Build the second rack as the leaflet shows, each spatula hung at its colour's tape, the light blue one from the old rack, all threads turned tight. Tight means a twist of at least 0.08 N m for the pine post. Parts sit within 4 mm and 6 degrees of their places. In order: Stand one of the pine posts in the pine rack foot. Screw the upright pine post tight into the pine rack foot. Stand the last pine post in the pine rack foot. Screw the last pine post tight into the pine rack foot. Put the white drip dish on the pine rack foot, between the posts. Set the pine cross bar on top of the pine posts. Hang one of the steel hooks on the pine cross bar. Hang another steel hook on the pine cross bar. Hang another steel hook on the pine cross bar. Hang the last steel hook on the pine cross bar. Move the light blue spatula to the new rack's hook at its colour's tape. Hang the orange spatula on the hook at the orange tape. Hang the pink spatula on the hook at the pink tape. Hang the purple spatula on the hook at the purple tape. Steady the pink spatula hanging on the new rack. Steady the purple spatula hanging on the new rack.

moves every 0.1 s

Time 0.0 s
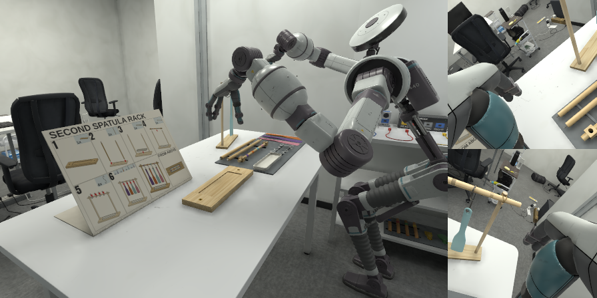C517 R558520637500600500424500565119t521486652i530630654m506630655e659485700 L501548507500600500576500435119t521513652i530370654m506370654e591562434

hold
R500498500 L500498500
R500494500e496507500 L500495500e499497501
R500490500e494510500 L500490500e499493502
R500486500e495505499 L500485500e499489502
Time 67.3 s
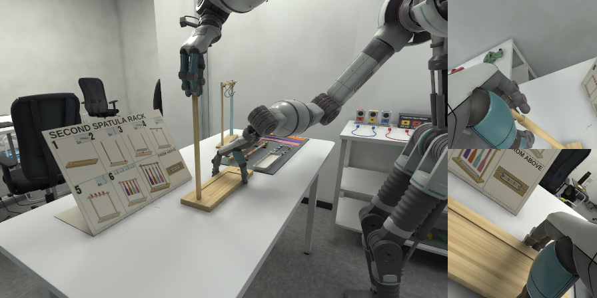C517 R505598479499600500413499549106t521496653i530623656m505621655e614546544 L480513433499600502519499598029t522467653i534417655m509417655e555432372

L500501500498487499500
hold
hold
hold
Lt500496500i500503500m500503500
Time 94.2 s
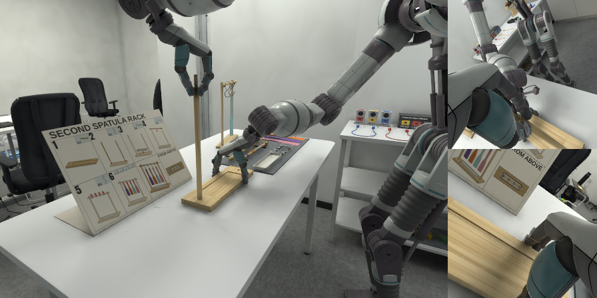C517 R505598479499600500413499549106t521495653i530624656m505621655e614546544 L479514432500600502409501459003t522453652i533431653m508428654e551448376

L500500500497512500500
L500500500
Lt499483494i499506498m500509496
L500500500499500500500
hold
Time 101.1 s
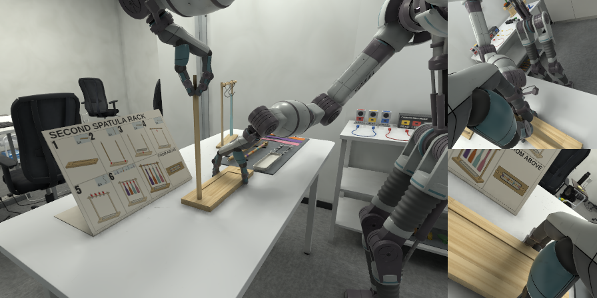C517 R505598479499600500413499549106t520496653i529624655m505621655e614546544 L479513432500600501411500455000t525453652i533436654m509429654e551448377

hold
Lt492479491i498506497
L499500500500500500500
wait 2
Lt491479491i499506498
L500500501t495481492m499512493
Lt495490497i499503499m500506497
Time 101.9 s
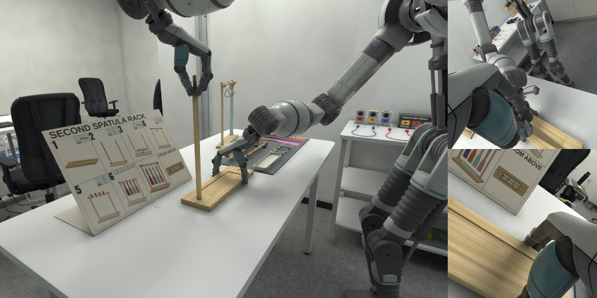C517 R505598479499600500413499549106t521496653i529624655m505621655e614546544 L479513432500600502411501455000t525453652i534436653m508429654e551448376

Lt500501500i499499500m501500500
Lm500499500
Li500499500m500499500
Lt499500500i500499500m500499500
Lt499501500i500498500m500499500
Lt499505500i500493500m500495500
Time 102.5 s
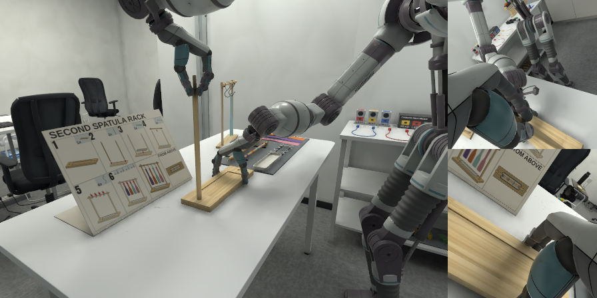C517 R505598479499600500413499549106t521496653i529624655m505621655e614546544 L479513432500600502411500455006t525456653i533433654m509426655e551448376

Lt497510499i501485500m500490499
L499501500t497511500i501482500
Lt498506500i500489501m500495500
Lt499502501i500497501
hold
Lt499500500i500502500m501501500
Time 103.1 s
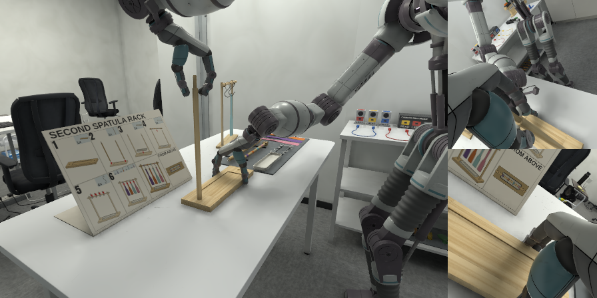C517 R505598479499600500413499549106t521496653i529624655m505621655e614546544 L479513432500600501411500455030t522467653i534416655m509416654e551448377

hold
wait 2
R499500500500500500500t500513501i501495501m501494500
Rt500504500i500499500m500498500
R500501500t500499500i500501500m500501500
hold
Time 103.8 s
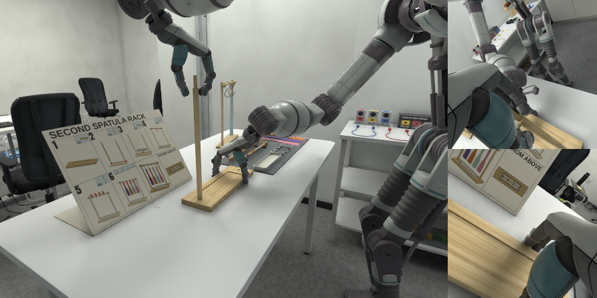C517 R505598479498600501413498549110t520492652i529624655m505621655e614546544 L479513432500600502411500455029t521467653i534417654m509417654e551448376

Rt500501501i500502499m500502500
Rt500501501m500502500
Rt500498500m500504500
Rt501494499i500504499m500507500
Rt501494499i500507498
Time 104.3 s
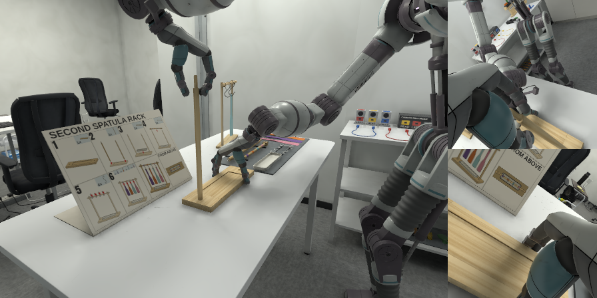C517 R505598479499600500413499549118t521487652i529624655m505628655e614546544 L479513432500600501411500455029t521467653i534417654m509417654e551448377

Rt501496499i500509497
Rt501499500i500504499
Rm501501500
Rt500501501
hold
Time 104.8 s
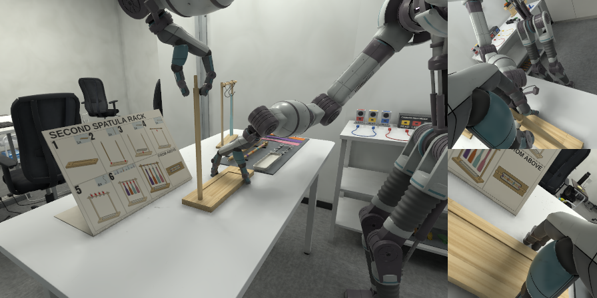C517 R505598479499600500413499549119t522485651i529630653m506630655e614546544 L479513432500600502411500455029t521467653i534417654m509417654e551448376

R500499500
R500493500499500499500
R501485500
R501477500
R501474501
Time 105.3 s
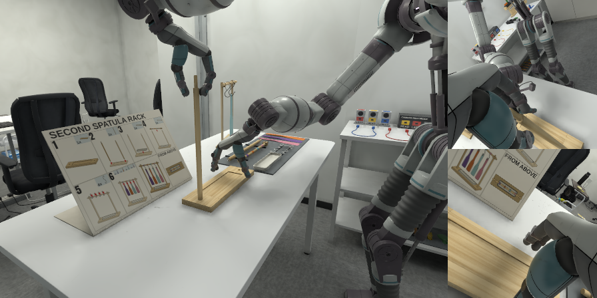C517 R505590478499600499413500549119t522486651i529630653m506630655e614545545 L479513432500600502411500455029t521467653i534417654m509417654e551448376

R500477501
R500484500e494495503
R500492499
hold
R500501500
hold
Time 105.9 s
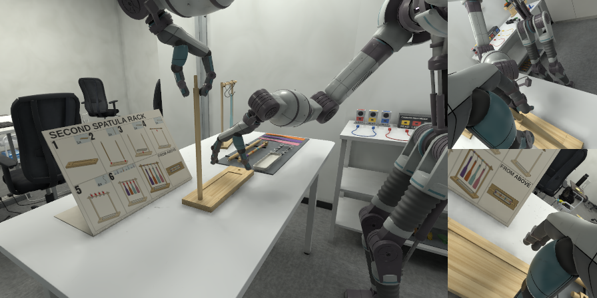C517 R505585479500600499413500549119t522486651i529630653m506630655e612544546 L479514432500600501411501455029t521467653i534417654m509417654e551448377

R500500503t500506501i500495501m500498499 L500497500
R503498515500500499500t500509501i500491501m500495499 L500486500
R506496528499500498500t500512502i500490501m500492500 L500473500
R508494540498500497500t500511501i500490500m500490500 L501462500
R509493547498500497500i500490500m500489500e511500536 L501460501e501482501
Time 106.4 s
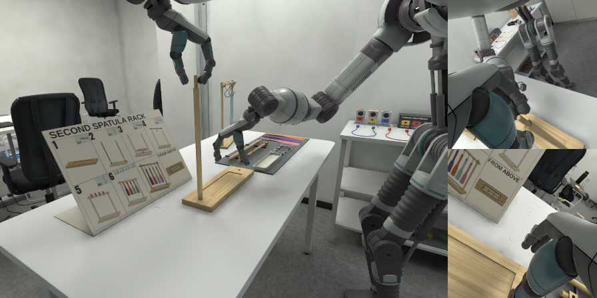C517 R507583489502600498413503549100t522499655i529617655m506621654e615545554 L479503432500600502411500455029t521467653i534417654m509417654e551445376

R509493549498501497500i501490500m500489500e512499538 L500466500
R509492549498501496500t500502498i501490500m500490500e513498536 L500477500
R509494548498500496500t500506499i500490500m500490500e514499534 L500491499
R508493548499500497500t500509500i500490500m500490500e514497534 L499497499
R509493548499501496500t500510500i500489500m500489500e514496532
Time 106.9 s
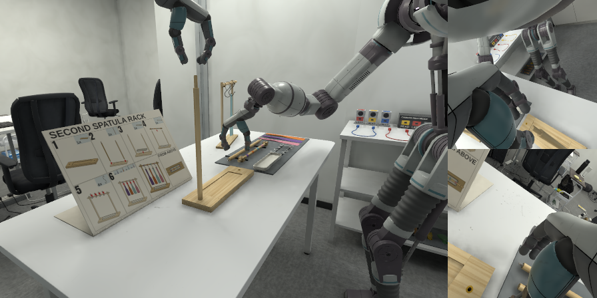C517 R512579516508600495413509549074t522508653i530601655m506604654e622544574 L479492432500600502411501455029t521467653i534417654m509417654e552440376

R509492549498501496500t500510500i500489500m500489500e514494532
R509492549498501496500t500511500i500489500m500489500e515493532
R509493549498500497500t500511500i500489500m500489500e515493530
R508494548498500497500t500510500i500494500m500489500e515492529
R508498544499500497500t500510500i500494500m500494500
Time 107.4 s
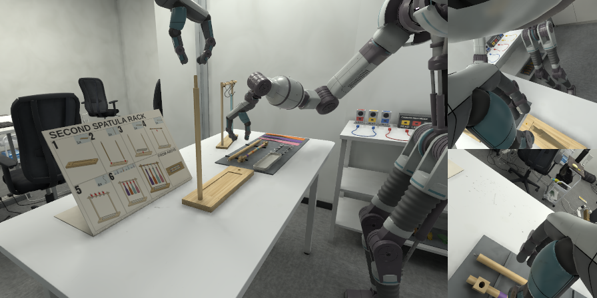C517 R518575542514599491415516550041t522524653i530584655m506586654e631541591 L479492432500600502411501455029t521467653i534417654m509417654e551440376

R506510532499501497500t500510500m500495500
R504523519t500499500i500498500m500499500
R502527509500500499500t500506498i500493498m500495499
R500523503t500501500i500499500m500498500
R500512499t500504500
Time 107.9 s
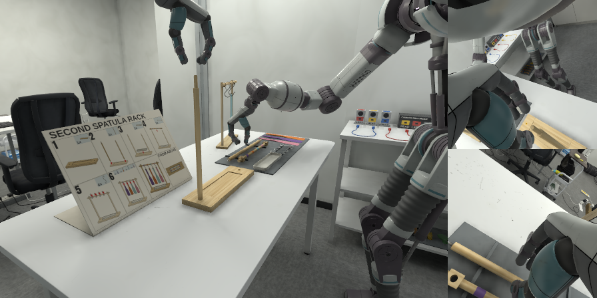C517 R520584552517598490415519550025t522533652i530577654m506580654e636541595 L479492432500600502411501455029t521467653i534417654m509417654e552440376

hold
R500500500t500503500i500498500m500499500
Rt500510498i500493498m500496499
R500501500t499501500i500501500m499500500
hold
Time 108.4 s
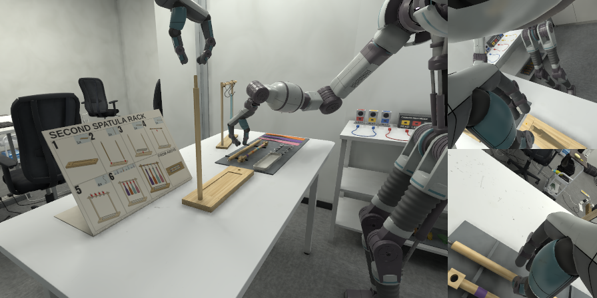C517 R520585552516598490415519550017t522539652i530576654m506578654e637542595 L479492432500600502411501455029t521467653i534417654m509417654e552440376

L500499500
Rm500501500
hold
hold
R501507499
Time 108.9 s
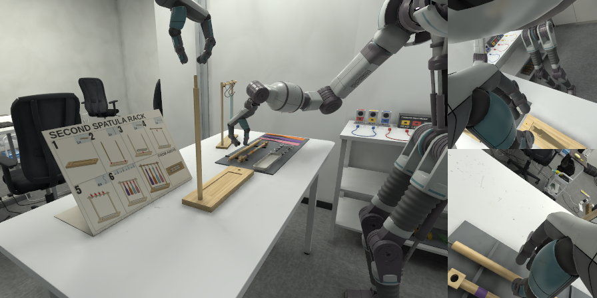C517 R520585552516598490415519550024t521536653i530580655m505580654e637542595 L479492432500600502411501455029t521467653i534417654m509417654e552440376

R502514498500499500500
R503516499
R501512500
R500507500
R500503500
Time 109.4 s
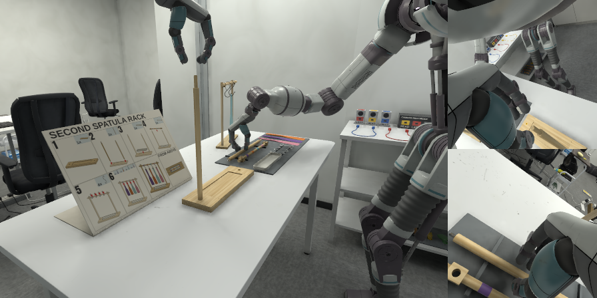C517 R520592551517598490415519549024t521536653i530580655m505580654e638543593 L479492432500600502411501455029t521467653i534417654m509417654e552440376

hold
hold
R500501500
R500502500
R500504500e499498502
R500504500
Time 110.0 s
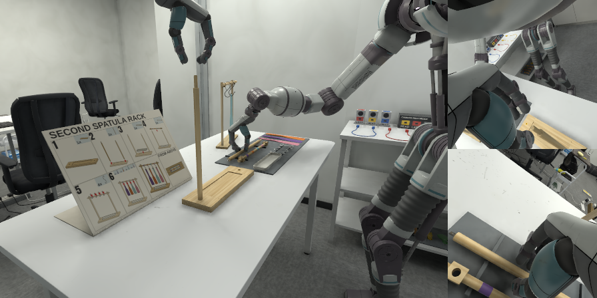C517 R520593551517598490415519549024t521536653i530580655m505580654e638543594 L479492432500600502411501455029t521467653i534417654m509417654e552440376

R499504501
R500504500
R500504499
R500504499
R500504500
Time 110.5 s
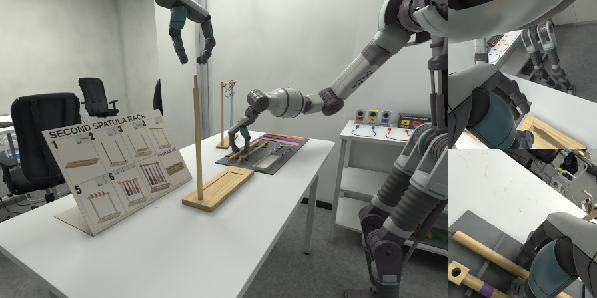C517 R520595551517598490415519549024t521536653i530580655m505580654e639543593 L479492432500600502411501455029t521467653i534417654m509417654e552440376

R500504501
R500504500
R500500500
hold
Ri500501500
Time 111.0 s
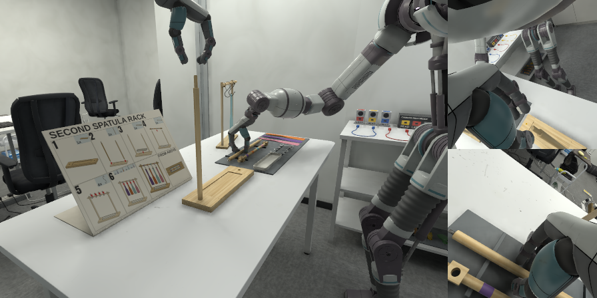C517 R520596551516598490415519549024t521536653i530579655m505580654e639544593 L479492432500600502411501455029t521467653i534417654m509417654e551440376

hold
hold
hold
R501500500i500501500
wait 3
Rt500502500i500497500m500497500
Rt500504500i500496500m500496500
Ri500496500m500496500
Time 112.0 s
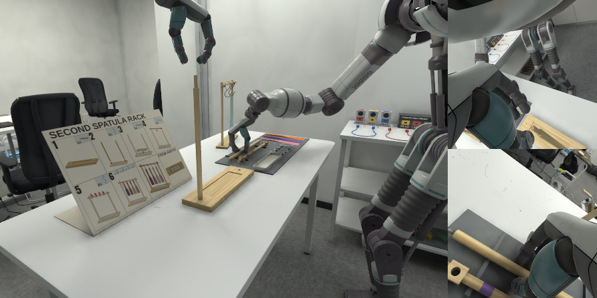C517 R520596551516598490415519549020t521537653i530578654m505578654e639544593 L479492432500600502411501455029t521467653i534417654m509417654e552440376

Rt500503500i500496500m500495500
Rt500503500i500496500m500495500
Rt500503500i500495500m500495500
Rt500498500i500495500m500501500
Rt500502499i500499499m500499499
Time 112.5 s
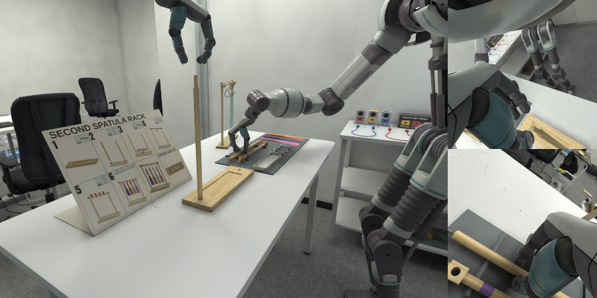C517 R520596551516598490415519549014t521539653i530573655m505573655e639544593 L479492432500600502411501455029t521467653i534417654m509417654e552440376

Rt501507498i500498499m500498499
Rt501512497i500496498m501496499
Ri500495498
Ri500494498
hold
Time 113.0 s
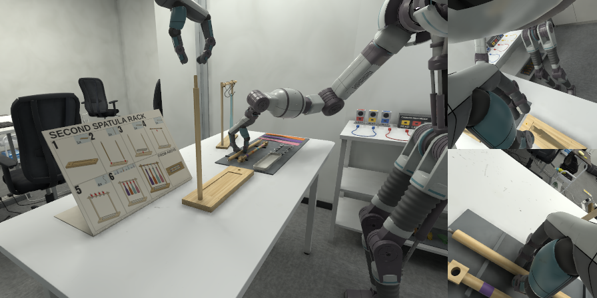C517 R520596551516598490415519549012t522541653i530573654m506573655e639544593 L479492432500600502411501455029t521467653i534417654m509417654e552440376

Rm500496498
Ri499494498
Rt501515496i499490497m500494498
R500499500t502521493i499487495m500492497
R500497500t502522493i500486495
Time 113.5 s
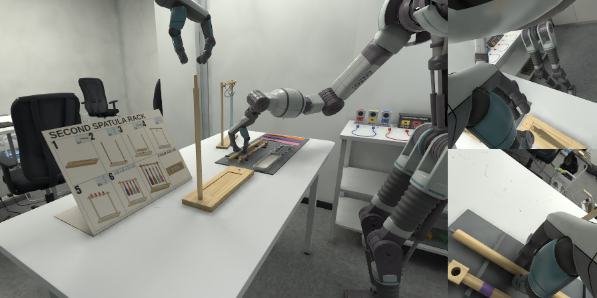C517 R520595551516598490415519549010t522542653i530572654m506572654e639544593 L479492432500600502411501455029t521467653i534417654m509417654e552440376

R500495500m500491496
R500493500
R500491500i499486495
R500491500
R499493500
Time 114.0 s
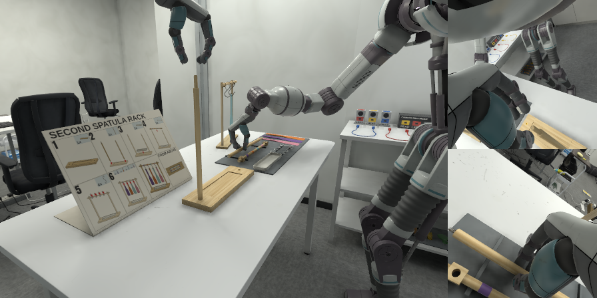C517 R520591551516598490415519549010t522542653i530572654m505572654e638543594 L479492432500600502411501455029t521467653i534417654m509417654e552440376

R499496500
R500498500
hold
hold
hold
R500487500
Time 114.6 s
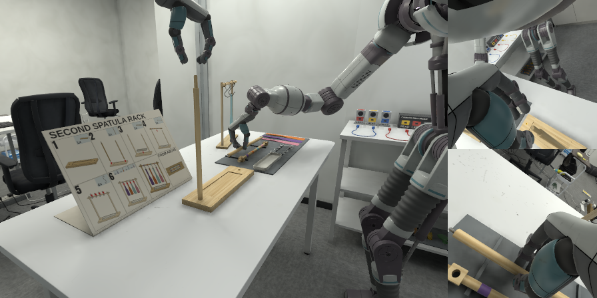C517 R520590551517598490415519549010t522542653i530572654m505572654e638543594 L479492432500600502411501455029t521467653i534417654m509417654e552440376

R500474500
R499463497503498501500
R500463492506496501500e486489505
R499471485510493502500
R499483481513491502500
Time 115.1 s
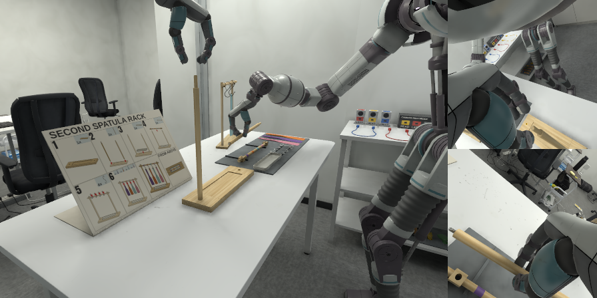C517 R520573548513599502411511544010t522542653i530572654m505572654e633538596 L479492432500600502411501455029t521467653i534417654m509417654e552440376

R499491478515489502500
R499491479515489503500
R499490480515489504500
R500491479515490503500
R500492479515490503500
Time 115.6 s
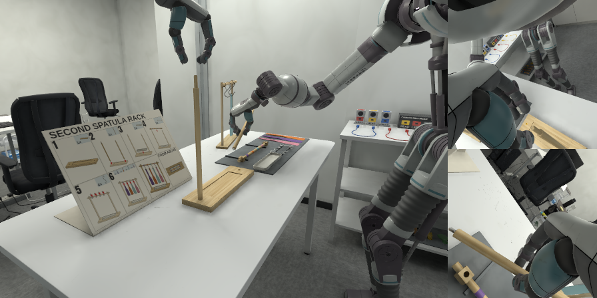C517 R519568538504595532404495527010t522542653i530572654m505572654e625536593 L479492432500600501411501455029t521467653i534417654m509417654e551440376

R499492479515489503500
R500492480514489503500e486491496
R500492480514490503500e486491496
R500492480515490504500e486492495
R500493480515489503500
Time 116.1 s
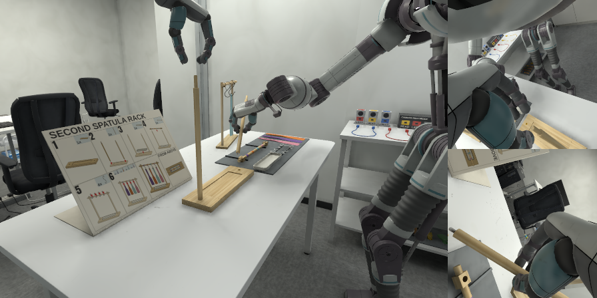C517 R519564528489582557401484504010t522542653i530572654m505572654e617532590 L479492432500600501411501455029t521467653i534417654m509417654e552440377

R500492481515489503500
R500492481514490503500
R501493481514490503500
R500493481515489504500
R500493482515489504500
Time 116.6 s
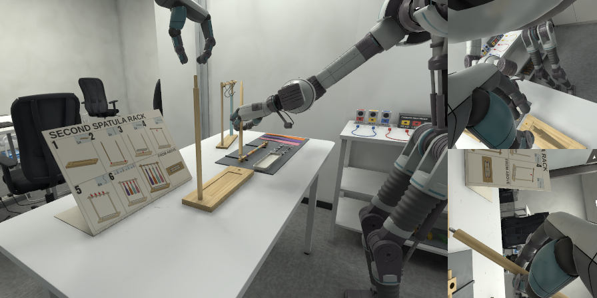C517 R518558518471562573404480479010t522542653i530572654m505572654e611528586 L479492432500600502411501455029t521467653i534417654m509417654e552440376

R500493482514490503500e486489495
R500493481514490503500
R500493482515489503500
R501494483515489503500
R500493483515490503500
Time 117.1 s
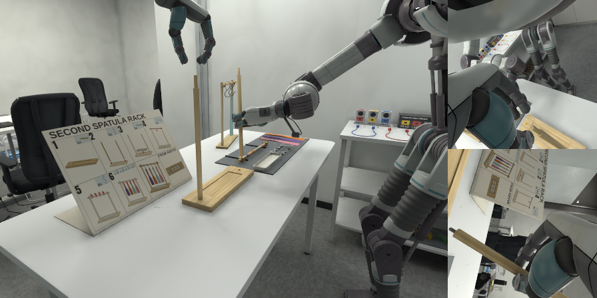C517 R517553509453538580412483456010t522542653i530572654m505572654e604523584 L479492432500600501411501455029t521467653i534417654m509417654e551440376

R500493482514490503500e487488495
R500493483514489504500e487486497
R500494484515489503500
R500494484515490503500
R500494484514490503500
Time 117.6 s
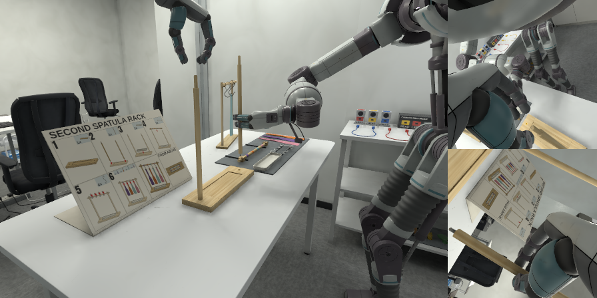C517 R516549499436512576423493436010t522542653i530572654m505572654e598516582 L479492432500600501411501455029t521467653i534417654m509417654e552440376

R500497484513490503500
R500509489510493502500e494494496
R500521494506496501500e499502494
R500527498503498500500e503508494
R500524499t501521493e504510495
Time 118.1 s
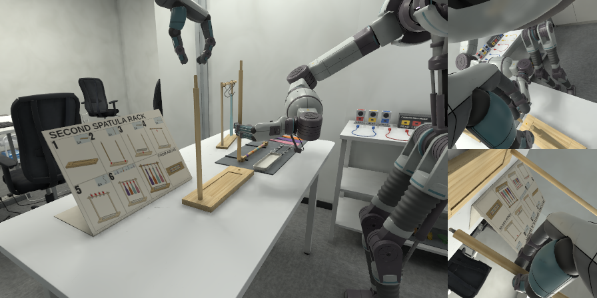C517 R516556495429500570430501429010t522542653i530572654m505572654e596515579 L479492432500600502411501455029t521467653i534417654m509417654e552440377

R500514500e502506497
hold
R500500500
hold
R500501500
